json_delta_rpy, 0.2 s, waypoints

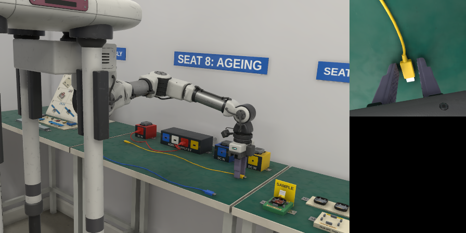R 664 -302 14, 0 -2 -100, 100 0 0, 29. Base. Camera -433 -840 466, 77 60 -21, 62 -78 5

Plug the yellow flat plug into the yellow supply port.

{"arm": {"position": {"x": 0.5, "y": 0.1, "z": -2.5}, "rotation": {"roll": 0.0, "pitch": -0.1, "yaw": 0.0}}}
